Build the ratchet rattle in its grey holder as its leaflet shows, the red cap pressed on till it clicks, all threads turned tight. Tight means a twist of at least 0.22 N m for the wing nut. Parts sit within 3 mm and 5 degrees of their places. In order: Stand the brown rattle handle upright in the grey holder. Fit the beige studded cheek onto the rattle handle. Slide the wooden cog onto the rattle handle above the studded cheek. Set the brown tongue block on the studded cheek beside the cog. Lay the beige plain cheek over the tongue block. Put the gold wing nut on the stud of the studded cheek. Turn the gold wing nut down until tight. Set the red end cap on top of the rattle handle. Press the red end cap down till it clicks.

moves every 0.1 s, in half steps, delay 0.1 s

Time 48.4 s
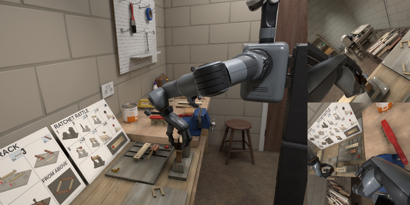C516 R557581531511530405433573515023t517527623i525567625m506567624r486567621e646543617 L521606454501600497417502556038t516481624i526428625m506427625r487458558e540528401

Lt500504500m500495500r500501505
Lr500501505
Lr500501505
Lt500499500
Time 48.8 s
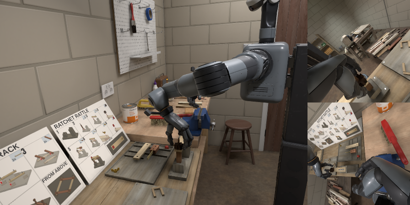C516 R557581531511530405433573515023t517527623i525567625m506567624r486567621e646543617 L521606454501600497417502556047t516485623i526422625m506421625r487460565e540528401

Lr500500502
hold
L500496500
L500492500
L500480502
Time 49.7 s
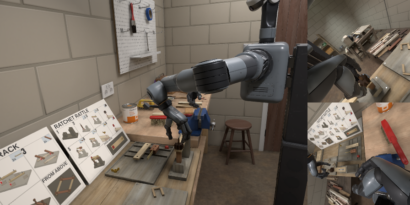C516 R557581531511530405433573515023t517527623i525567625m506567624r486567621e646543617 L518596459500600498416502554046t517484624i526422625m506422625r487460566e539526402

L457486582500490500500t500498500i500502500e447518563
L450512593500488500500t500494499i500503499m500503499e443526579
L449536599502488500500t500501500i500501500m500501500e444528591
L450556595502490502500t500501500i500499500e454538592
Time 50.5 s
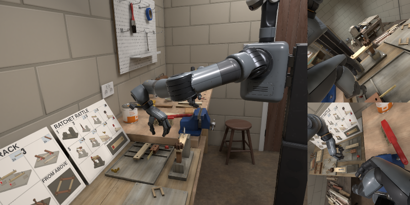C516 R557581531511530405433573515023t517527623i525567625m506567624r486567621e646542617 L499613496501600498408502540041t517482623i526424624m506425624r487460566e521542439

L478562544
L486542525502498504500
L493522511
L498510500502498502500
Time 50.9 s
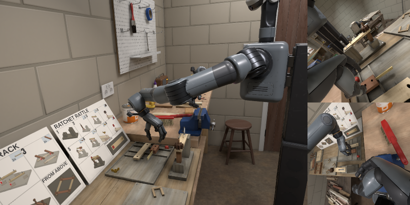C516 R557581531511530405433573515023t517527623i525567625m506567624r486567621e646542617 L495622503500600499408500538041t517482623i526424624m506425624r487460566e522548448

hold
hold
hold
hold
L500508500
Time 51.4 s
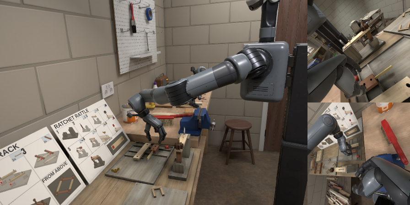C516 R557581531511530405433573515023t517527623i525567625m506567624r486567621e646542617 L496623503500600500407500538041t517482623i526424624m506425624r487460566e522548448

L498518500
L498530500
L496538500
L498540500
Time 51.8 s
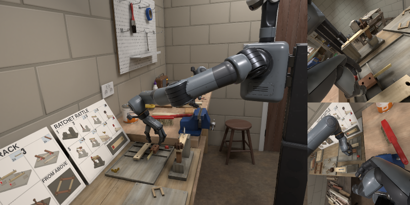C516 R557581531511530405433573515023t517527623i525567625m506567624r486567621e646542617 L495627503500600500407500538041t517482623i526424624m506425624r487460566e523551451

L500534500
L500522500
L500512500
hold
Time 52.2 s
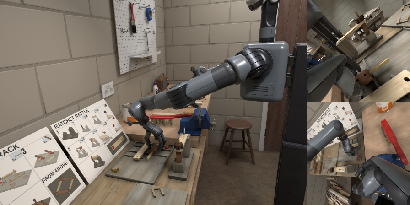C516 R557581531511530405433573515023t517527623i525567625m506567624r486567621e646542617 L495634503500600500407500538041t517482623i526424624m506425624r487460566e524553453

hold
Lt500497500i500502500m500502500
Lt500495500i500504500m500505500
Li500504500
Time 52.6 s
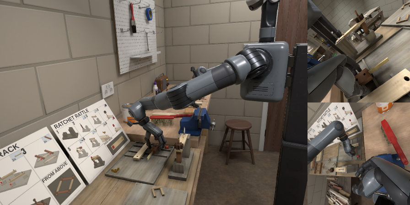C516 R557581531511530405433573515023t517527623i525567625m506567624r486567621e646542617 L495634503500600500407500538037t517480623i526426624m506426624r487460566e524553453

Lt500496500i500504500m500505500
L500500500t500496500i500504500m500505500
Li500504500
Lt500501500i500504500m500499500
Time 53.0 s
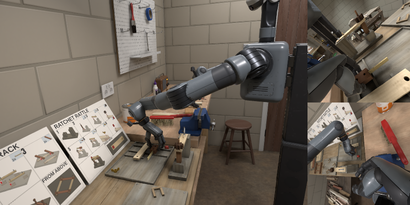C516 R557581531511530405433573515023t517527623i525567625m506567624r486567621e646542617 L495634503500600500407500538030t517477624i526430625m506431625r487460566e524553453

Lt500495499i500502500m500503499
Lt501482495i499507498m500508497r500500498
Lt503470490i499512496m500514495r500500497
Lt504468489i499514496m500515494
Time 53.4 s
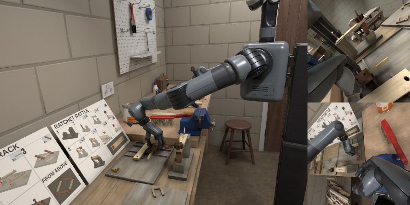C516 R557581531511530405433573515023t517527623i525567625m506567624r486567621e646542617 L495634503500600500407500538027t516475623i525431624m506432624r487460565e524553453

Li499515496m500516494r500500497
Lr500500497
hold
Lr500500497
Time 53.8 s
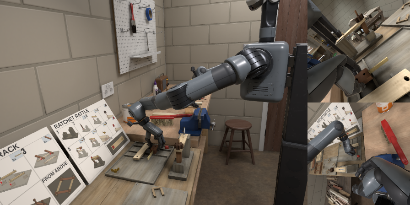C516 R557581531511530405433573515023t517527623i525567625m506567624r486567621e646542617 L495634503500600500407500538026t517474623i525432624m506432624r487460561e524553453

hold
L500494500
L502486500r500499498
L506466497
L510442495e491468465
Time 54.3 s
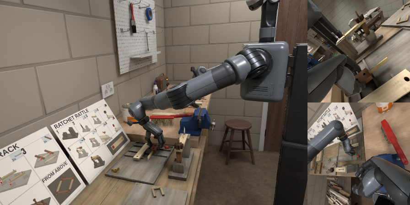C516 R557581531511530405433573515023t517527623i525567625m506567624r486567621e646542617 L495632503500600500407500538026t517474623i525432624m506432624r487459559e523552451

L521418488500498500500r500499498e489458449
L534402481e492452436
L552400473500498498500
L567404466500498498500
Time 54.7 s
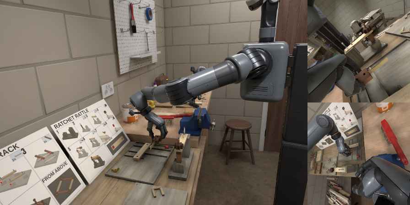C516 R557581531511530405433573515023t517527623i525567625m506567624r486567621e646542617 L501614500499600500407499537026t517474623i525432624m506432624r487458557e522542438

L581416459500498498500
L588426454500496498500
L592444452
L586462456498496496500
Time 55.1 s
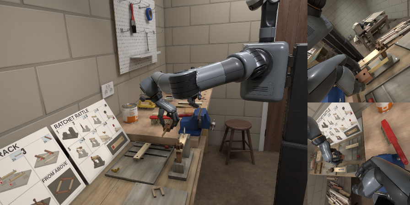C516 R557581531511530405433573515023t517527623i525567625m506567624r486567621e646542617 L518597491499600501406498535026t517474623i525432624m506432624r487458556e526532420

L569480464e522464454
L548494476
L525500488
hold
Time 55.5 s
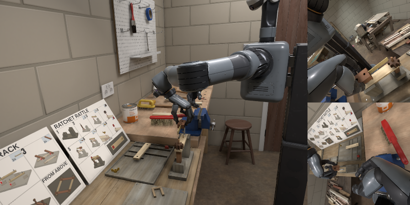C516 R557581531511530405433573515023t517527623i525567625m506567624r486567621e646542617 L531593484500600500406500534026t517474623i525432624m506432624r487458556e530527414

hold
hold
hold
hold
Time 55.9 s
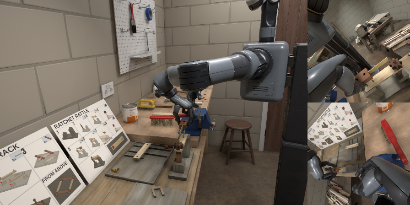C516 R557581531511530405433573515023t517527623i525567625m506567624r486567621e646542617 L531593484500600500406500534026t517474623i525432624m506432624r487458556e530527414

hold
L500502500
L500506500
L500508502498502500500
L502510502
L500510500498502500500
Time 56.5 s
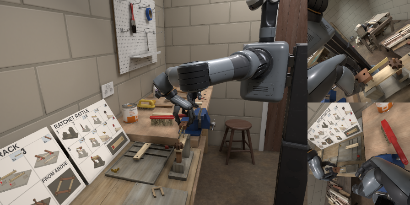C516 R557581531511530405433573515023t517527623i525567625m506567624r486567621e646542617 L531594484500600499406501535026t517474623i525432624m506432624r487458556e529528414

L500510500
L500508500
L502508500
hold
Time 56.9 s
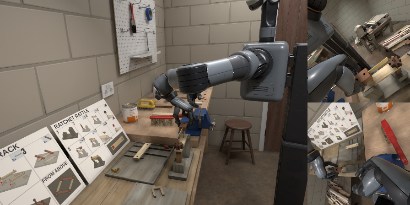C516 R557581531511530405433573515023t517527623i525567625m506567624r486567621e646542617 L531596484500600498406501535026t517474623i525432624m506432624r487458556e529529415

L500502500
hold
hold
hold
L500504500
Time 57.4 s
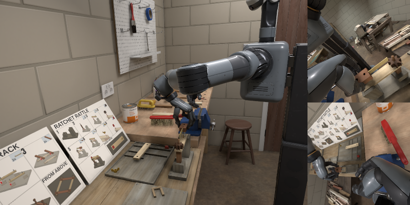C516 R557581531511530405433573515023t517527623i525567625m506567624r486567621e646542617 L531597484500600498406501535026t517474623i525432624m506432624r487458556e529529415

L500508500
L502516500
L502522500
L500526498
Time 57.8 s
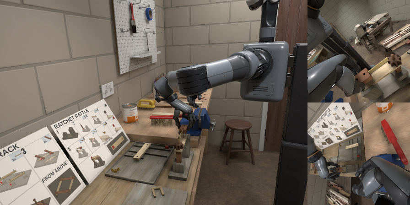C516 R557581531511530405433573515023t517527623i525567625m506567624r486567621e646542617 L531600484500600498406501535026t517474623i525432624m506432624r487458556e529531415

L500526500
L500524500
L500518500
L500512500
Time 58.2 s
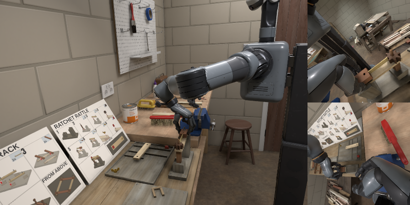C516 R557581531511530405433573515023t517527623i525567625m506567624r486567621e646542617 L531605484500600498406501535026t517474623i525432624m506432624r487458556e529534416

L502506500t503477493i499512497m500512496r500499500
Lt501492498i500504499m500504499r500499500
L500500500t500501500i500499500m500499500r500501500
Lt500501500i500499500m500499500r500501500
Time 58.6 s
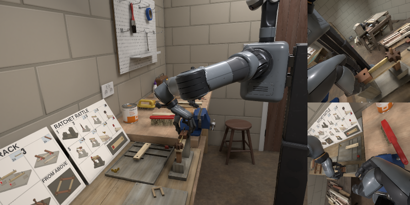C516 R557581531511530405433573515023t517527623i525567625m506567624r486567621e646542617 L531606484500600498406501535028t517476623i526431625m506431625r486457556e529534416

Lt500501500i500498500m500498500
Lt500502500i500498500m500498500
Lt500506500i501494500m500494500r500500502
Lt500506500r500501505
Lt500504500i500497500r500501507
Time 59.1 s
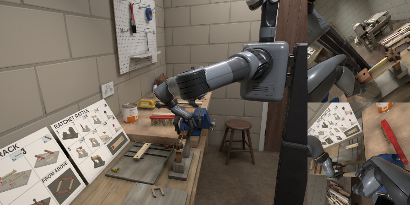C516 R557581531511530405433573515023t517527623i525567625m506567624r486567621e646542617 L531606484500600498406501535039t517481623i526425625m506425625r487459558e529534416

Lm500499500r500502506
Lr500501505
hold
L500498500r500500502
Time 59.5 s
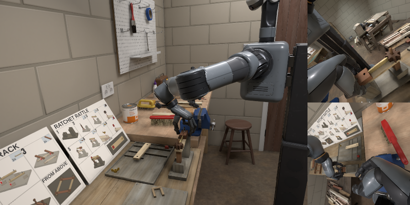C516 R557581531511530405433573515023t517527623i525567625m506567624r486567621e646542617 L531606484500600498406501535041t516482623i526425625m506424625r487460565e529534416

L500492500
L500484500500498500500r500500501
L494468503500490500500
L486454505500478500500
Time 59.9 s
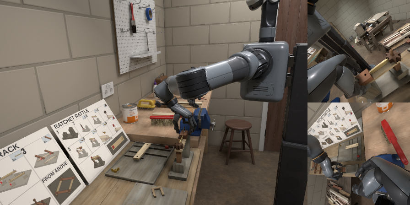C516 R557581531511530405433573515023t517527623i525567625m506567624r486567621e646542617 L531603485500600498405501532041t516482623i526425625m506424625r487460566e529532415

L477450510500462500500
L469454513500446498500
L463468515502434498500
L459486518502428498500
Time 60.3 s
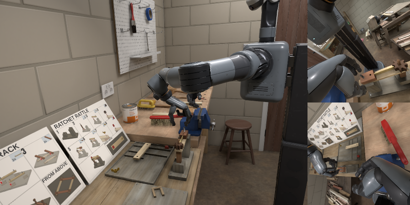C516 R557581531511530405433573515023t517527623i525567625m506567624r486567621e646542617 L525593487501600499400501496041t516482623i526425625m506424625r487460566e531526411

L457498518500426500500e514478481
L457506518500424500500e518474478
L457512518502424500500
L457516516502426500500
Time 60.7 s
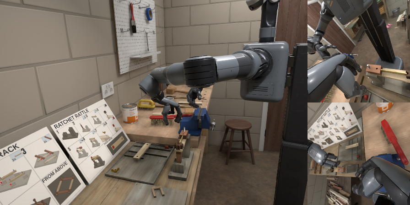C516 R557581531511530405433573515023t517527623i525567625m506567624r486567621e646543617 L516594491502600500418502443041t516482623i526425625m506424625r487460566e534522407

L457518516502426500500
L457522516502424500500
L457526518500424502500
L459526518500424502500
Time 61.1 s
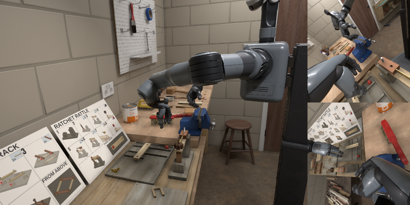C516 R557581531511530405433573515023t517527623i525567625m506567624r486567621e646542617 L506598495502600502461502408041t516482623i526425625m506424625r487460566e538520403

L461530518502424502500
L459532518502426502500
L463532517502432502500
L469528517502438502500
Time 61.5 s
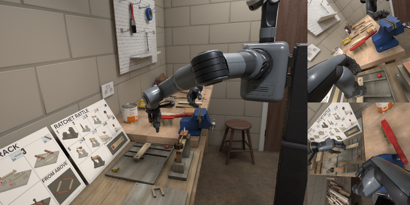C516 R557581531511530405433573515023t517527623i525567625m506567624r486567621e646542617 L497605499500600503514503401041t516482623i526425625m506424625r487460566e539521402

L474530518502440502500
Re500498500 L472534519500440502500e502574500
L466538519500434502500e505598506
L461544518500430502500
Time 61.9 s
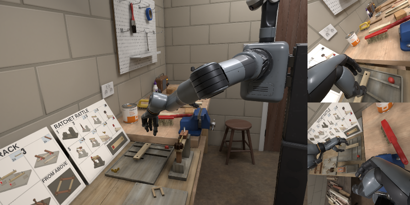C516 R557581531511530405433573515023t517527623i525567625m506567624r486567621e646542617 L490611502498600503557503418041t516482623i526425625m506424625r487460566e539534403

L462548520500428502500
L466550519500434504500
L471546515498444504500
L479536510498462502500
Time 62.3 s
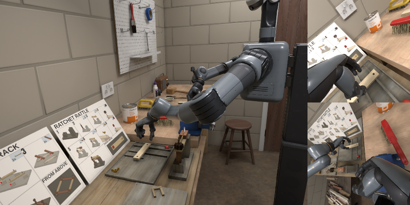C516 R557581531511530405433573515023t517527623i525567625m506567624r486567621e646542617 L482621505496600503589504454041t516482623i526425625m506424625r487460566e540555410

L489524507498478502500
hold
hold
hold
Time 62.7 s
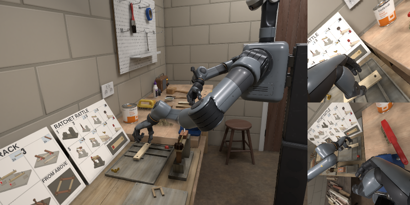C516 R557581531511530405433573515023t517527623i525567625m506567624r486567621e646542617 L480624506495600502593505463041t516482623i526425625m506424625r487460566e540559414

hold
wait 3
L500508500500498500500
L498518500
L498532502500498500500
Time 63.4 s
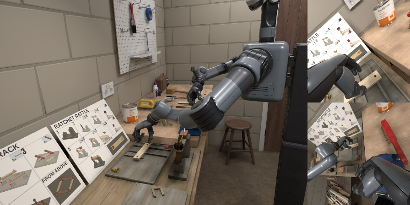C516 R557581531511530405433573515023t517527623i525567625m506567624r486567621e646542617 L480626506495600501593505464041t516482623i526425625m506424625r487460566e540560414

L498538502502498502500e505516510
L500538502
L500532500
L502524500
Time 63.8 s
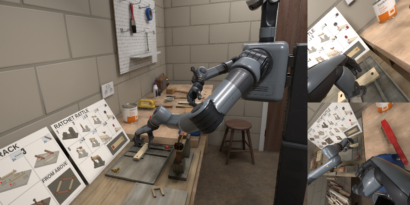C516 R557581531511530405433573515023t517527623i525567625m506567624r486567621e646542617 L480633507495600502593506464041t516482623i526425625m506424625r487460566e541564416

L500512498
L500506500
hold
hold
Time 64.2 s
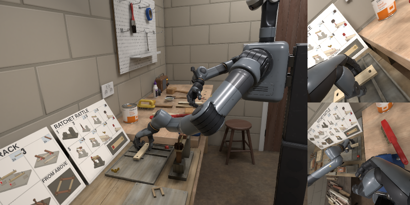C516 R557581531511530405433573515023t517527623i525567625m506567624r486567621e646542617 L480636507495600502593506465041t516482623i526425625m506424625r487460566e542565417

Lt500497500i500503500m500503500
Lt500495500i500505500m500505500
Lm500505500
Lt500496500i500505500m500505500
Lt500497500i500505500m500505500
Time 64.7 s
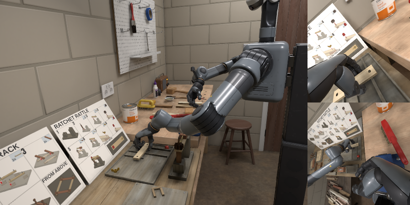C516 R557581531511530405433573515023t517527623i525567625m506567624r486567621e646542617 L480636507495600502593506465033t517478623i526429625m506429625r487460566e542565417

Lt500497500i500505500m500505500
Lt501500500i500501500m500501500
Lt501488498i500505499m500505498r500499499
Lt502476493i499510497m500510496r500500497
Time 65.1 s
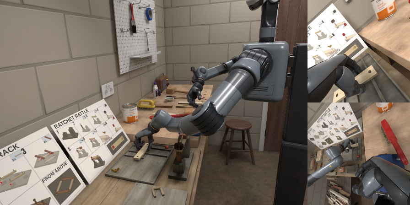C516 R557581531511530405433573515023t517527623i525567625m506567624r486567621e646542617 L480636507495600502593506465030t517478624i525432625m506432625r487460566e542565417

Lt503467489i499515495m500514494
Lt503469489m500514494r500500497
Lt504469489i499517494m500517493r500500497
Li499517495r500500497
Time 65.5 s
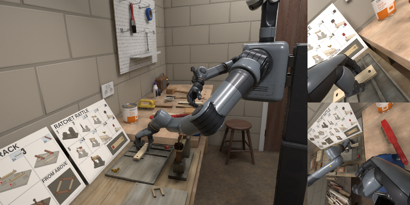C516 R557581531511530405433573515023t517527623i525567625m506567624r486567621e646542617 L480636507495600502593506465026t516475623i525433624m506432624r487460563e542565417

Lm500516494r500500497
hold
L500498500r500499497
L500494498
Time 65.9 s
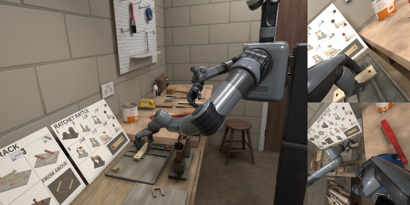C516 R557581531511530405433573515023t517527623i525567625m506567624r486567621e646542617 L480636507495600502593506465026t516475623i525433625m506433625r487460559e542565417

L502488498500502500500
L507474493500512500500r500499498
L513456487500526500500
L520442478500542500500
